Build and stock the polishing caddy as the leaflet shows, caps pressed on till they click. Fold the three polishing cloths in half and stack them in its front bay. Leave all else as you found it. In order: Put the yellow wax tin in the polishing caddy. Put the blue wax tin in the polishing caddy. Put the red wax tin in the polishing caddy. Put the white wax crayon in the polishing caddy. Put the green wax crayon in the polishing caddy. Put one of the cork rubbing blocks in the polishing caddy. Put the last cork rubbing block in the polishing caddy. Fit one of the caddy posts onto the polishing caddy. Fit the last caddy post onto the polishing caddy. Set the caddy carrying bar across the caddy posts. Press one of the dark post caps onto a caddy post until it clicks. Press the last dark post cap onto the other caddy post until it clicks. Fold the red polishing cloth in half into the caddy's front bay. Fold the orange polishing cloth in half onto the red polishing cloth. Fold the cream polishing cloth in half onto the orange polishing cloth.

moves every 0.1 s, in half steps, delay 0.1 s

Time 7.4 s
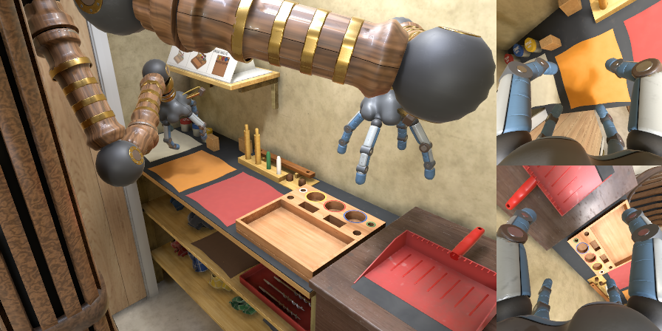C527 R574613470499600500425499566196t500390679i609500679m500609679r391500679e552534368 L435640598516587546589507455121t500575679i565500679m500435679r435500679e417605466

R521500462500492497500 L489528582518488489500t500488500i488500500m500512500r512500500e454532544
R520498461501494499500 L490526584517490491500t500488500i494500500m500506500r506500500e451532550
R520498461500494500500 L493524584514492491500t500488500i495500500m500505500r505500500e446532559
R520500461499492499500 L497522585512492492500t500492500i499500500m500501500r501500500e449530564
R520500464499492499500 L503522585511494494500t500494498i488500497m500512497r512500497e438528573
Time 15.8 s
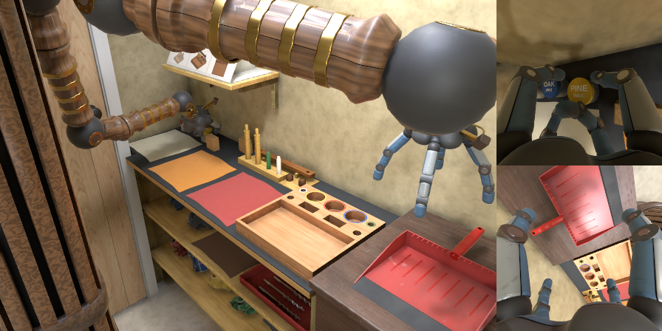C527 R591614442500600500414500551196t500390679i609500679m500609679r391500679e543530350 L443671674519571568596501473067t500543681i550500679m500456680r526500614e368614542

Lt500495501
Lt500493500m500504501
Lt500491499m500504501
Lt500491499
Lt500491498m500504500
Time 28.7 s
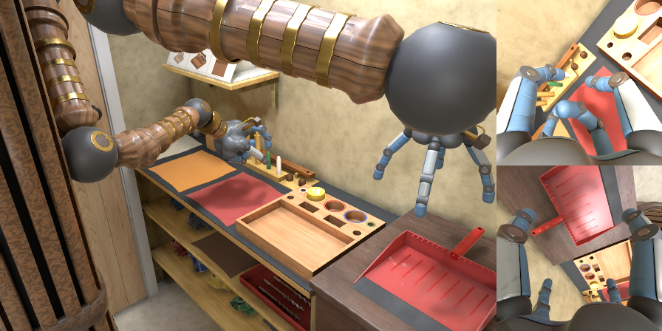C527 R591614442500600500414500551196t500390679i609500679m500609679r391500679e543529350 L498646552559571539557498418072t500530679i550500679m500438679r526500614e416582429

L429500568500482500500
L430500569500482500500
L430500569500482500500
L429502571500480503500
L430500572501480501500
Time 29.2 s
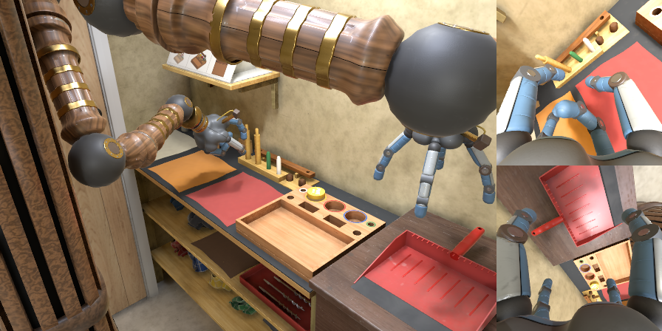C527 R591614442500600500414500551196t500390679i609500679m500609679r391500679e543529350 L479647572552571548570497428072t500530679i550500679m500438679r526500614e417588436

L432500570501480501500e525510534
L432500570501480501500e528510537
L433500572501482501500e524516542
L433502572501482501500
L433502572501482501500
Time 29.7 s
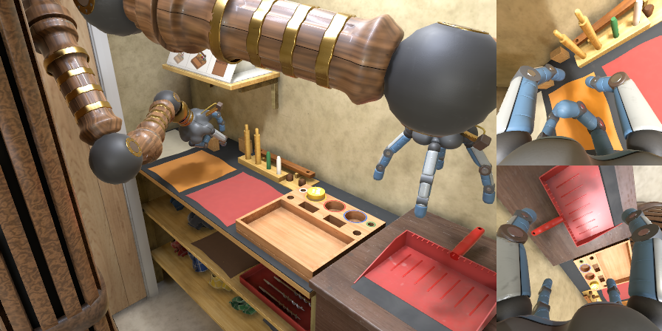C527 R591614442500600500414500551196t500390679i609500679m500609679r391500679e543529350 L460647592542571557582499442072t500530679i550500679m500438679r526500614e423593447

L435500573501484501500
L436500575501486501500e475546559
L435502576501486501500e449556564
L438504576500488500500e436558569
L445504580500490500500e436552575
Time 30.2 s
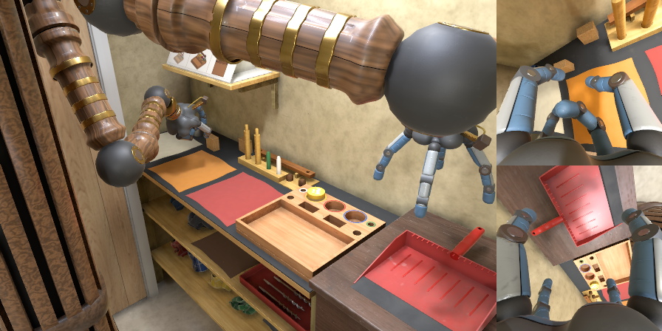C527 R591614442500600500414500551196t500390679i609500679m500609679r391500679e543529350 L443648612532571563589500454072t500530679i550500679m500438679r526500614e418604463

L453504582500490500500e452542578
L461506586501490499500
L466508589501490499500
L469508592500492500500
L472510592500492500500
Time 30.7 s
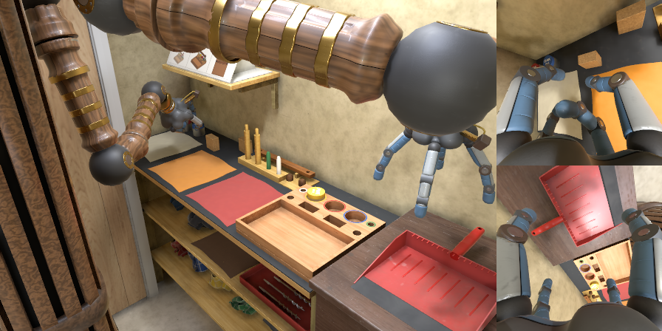C527 R591614442500600500414500551196t500390679i609500679m500609679r391500679e543529350 L432650636526571565593500463072t500530679i550500679m500438679r526500614e404615485

L479510581501494499500
L486508568501496499500
L488510560501496499500
L490512561501496499500
L492512564501496499500e417494589
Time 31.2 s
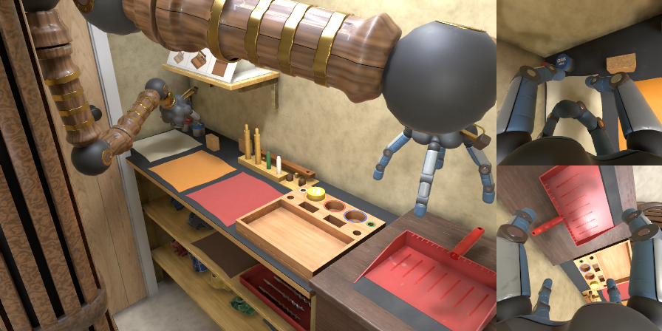C527 R591614442500600500414500551196t500390679i609500679m500609679r391500679e543529350 L427653657522571567595500469072t500530679i550500679m500438679r526500614e382620510

L495512567501496499500
L505514571501498499500
L505516571501498499500
L508516556501498499500
L507512542
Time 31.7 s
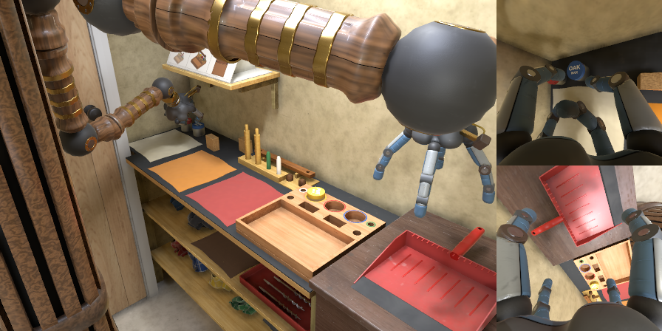C527 R591614442500600500414500551196t500390679i609500679m500609679r391500679e543529350 L427658676519571568596500473072t500530679i550500679m500438679r526500614e364616535

L507508528
L505506518500500500500
hold
L499500501
hold
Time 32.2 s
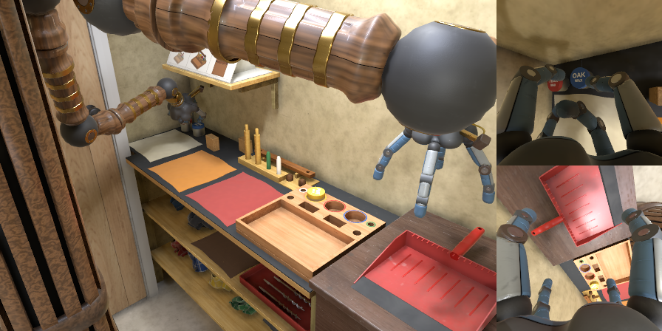C527 R591614442500600500414500551196t500390679i609500679m500609679r391500679e543529350 L429660682519571568596500473072t500530679i550500679m500438679r526500614e362613544

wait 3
L499500499
L500502497
hold
hold
L497498500
hold
Lt500505499m500506500
hold
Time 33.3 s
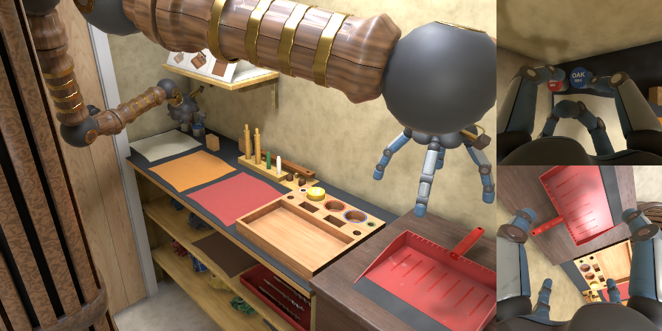C527 R591614442500600500414500551196t500390679i609500679m500609679r391500679e543529350 L429660682519571568596500473072t500530679i550500679m500438679r526500614e363613544

Lt500505499m500506500
Lt500507500m500506500
Lt500508500m500506500
Lt500509501m500506500
Lt500508501m500506500
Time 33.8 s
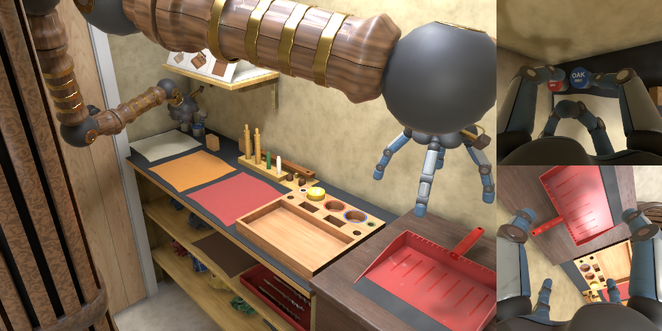C527 R591614442500600500414500551196t500390679i609500679m500609679r391500679e543529350 L429660682519571568596500473073t500539678i550500679m500446679r526500614e363613544

hold
Lt500503500
hold
hold
L502510510
L504520520
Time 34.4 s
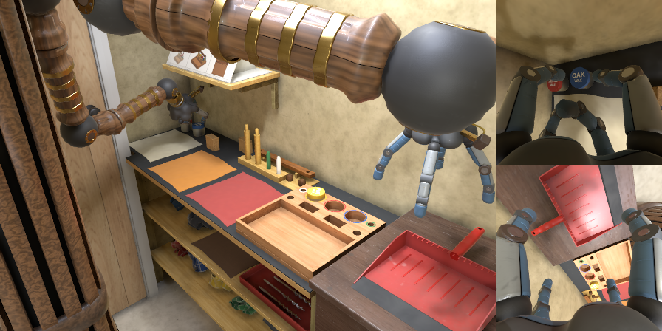C527 R591614442500600500414500551196t500390679i609500679m500609679r391500679e543529350 L429660682519571568596500473076t500547679i550500679m500452679r526500614e363613544

L505524524
L504524523
L504522523e498484534
L505522521e498482534
L505522521
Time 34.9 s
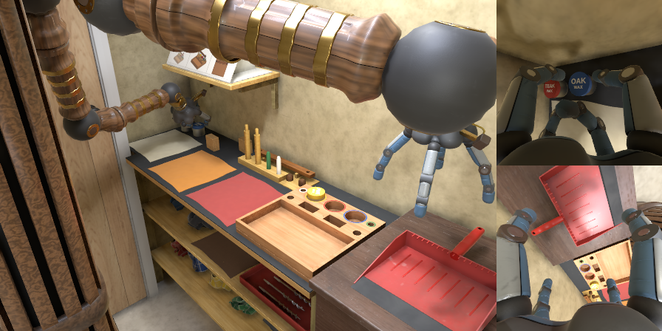C527 R591614442500600500414500551196t500390679i609500679m500609679r391500679e543529350 L431666688519571568596500473076t500547679i550500679m500452679r526500614e363610551

L504520520
L499512513
hold
L499498499
hold
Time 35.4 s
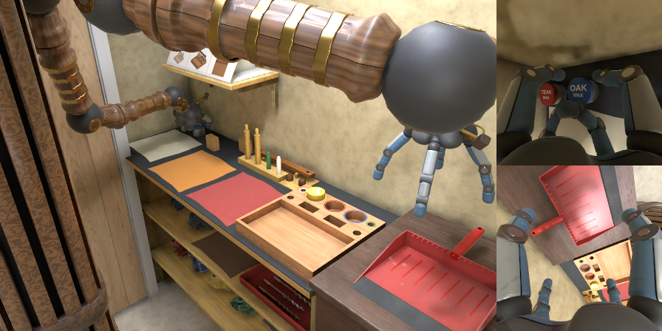C527 R591614442500600500414500551196t500390679i609500679m500609679r391500679e543529350 L432671692519571568596500473076t500547679i550500679m500452679r526500614e363607556

hold
hold
Lt500493501m500504501
hold
Lt500493500
Lt500495499m500504501
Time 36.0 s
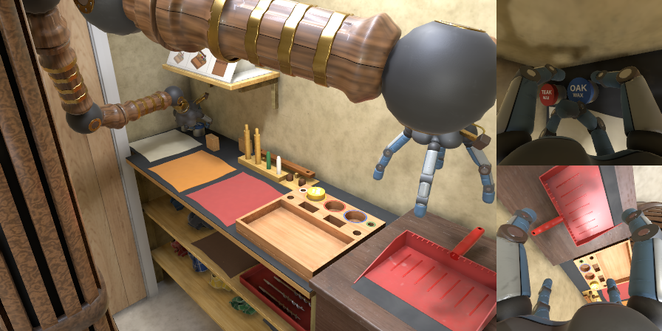C527 R591614442500600500414500551196t500390679i609500679m500609679r391500679e543529350 L432671692519571568596500473068t500542680i550500679m500454680r526500614e363607556

Lm500504501
hold
Lm500504501
Lm500504501
hold
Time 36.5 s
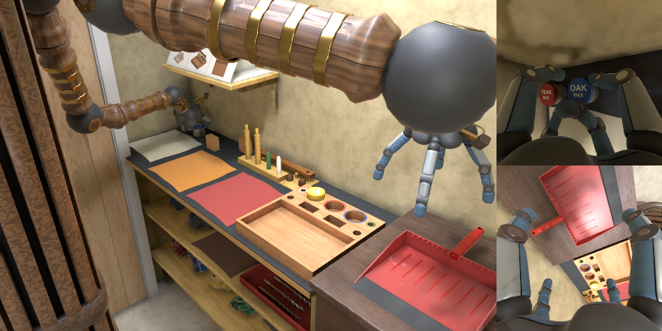C527 R591614442500600500414500551196t500390679i609500679m500609679r391500679e543529350 L432670692519571568596500473059t500538679i550500679m500459681r526500614e363607556

Lm500504500
Lm500505499
Lm500506499
Lm500506499
hold
Lt500498500m499505500
Lt500497499m499505499
Lt500495499m499505499
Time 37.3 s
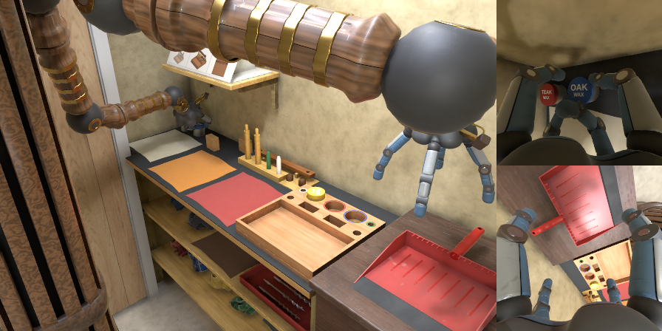C527 R591614442500600500414500551196t500390679i609500679m500609679r391500679e543529350 L432670692519571568596500473052t500538679i550500679m500467682r526500614e363607556

Lt500492499m500509497
Lt500493500m500504500
Lt500493500
Lt500491498
Lt500488496
Lt500487494
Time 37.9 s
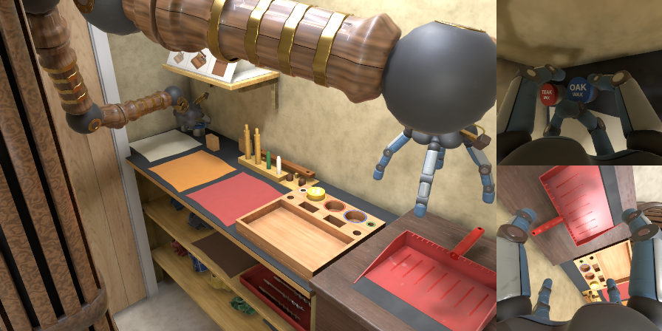C527 R591614442500600500414500551196t500390679i609500679m500609679r391500679e543529350 L432670692519571568596500473051t500535681i550500679m501464684r526500614e363607556

Lt500489495
hold
hold
hold
hold
Le517506494
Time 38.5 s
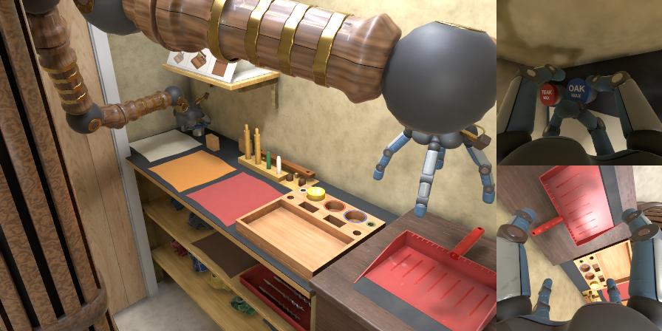C527 R591614442500600500414500551196t500390679i609500679m500609679r391500679e543529350 L432670692519571568596500473050t500531679i550500679m501462685r526500614e363607556

Le529510486
Le532510486
Le529508489
Le528506488
Le528506490
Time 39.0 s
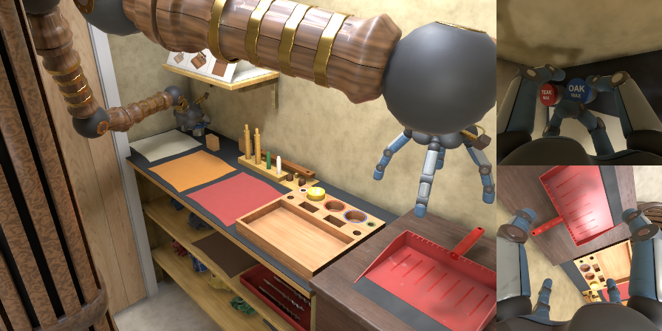C527 R591614442500600500414500551196t500390679i609500679m500609679r391500679e543529350 L432670692519571568596500473050t500531679i550500679m502461685r526500614e369609553

Le527504492
Le525504493
Le525504493
Le525504493
Le524502495
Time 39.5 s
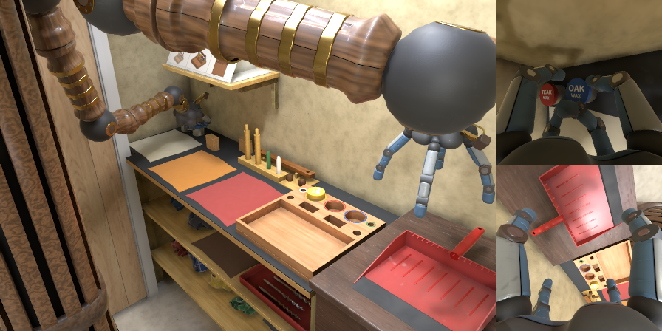C527 R591614442500600500414500551196t500390679i609500679m500609679r391500679e543530350 L432670692519571568596500473050t500531679i550500679m502461685r526500614e376611549

Le524500495
Le523500496
Le523500496
Le523500496
Le523500496
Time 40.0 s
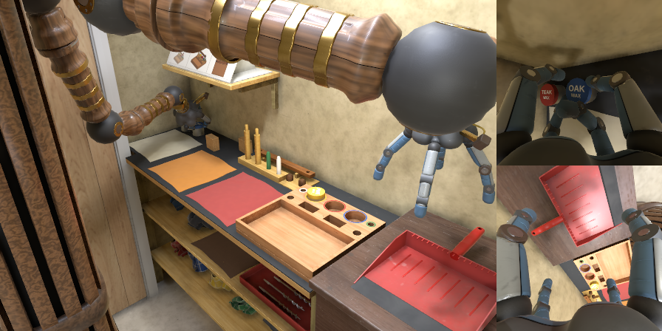C527 R591614442500600500414500551196t500390679i609500679m500609679r391500679e543529350 L432670692519571568596500473050t500531679i550500679m502461685r526500614e382612547

Le521500498
Le521498498
Le521498498
Le523498499
Le523498499
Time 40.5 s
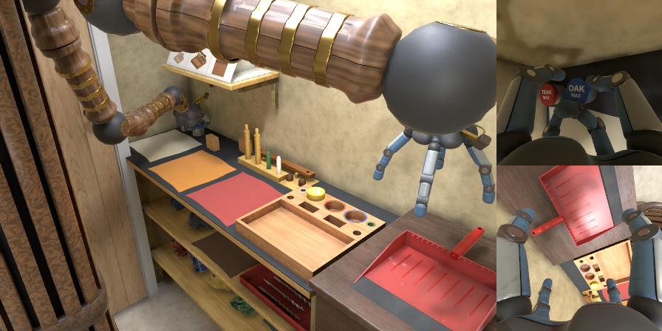C527 R591614442500600500414500551196t500390679i609500679m500609679r391500679e543529350 L432670692519571568596500473050t500531679i550500679m502461685r526500614e387612545

Le523496499
Le523496499
Le523496499
Le525496499
Le525496499
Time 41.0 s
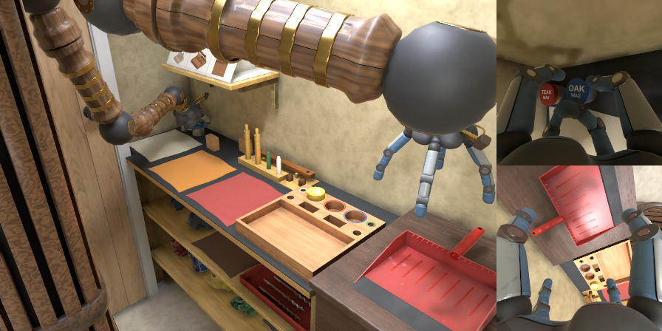C527 R591614442500600500414500551196t500390679i609500679m500609679r391500679e543529350 L432670692519571568596500473050t500531679i550500679m502461685r526500614e392612543

Le524496501
Le524494501
L496494496
L494482492
L488470481
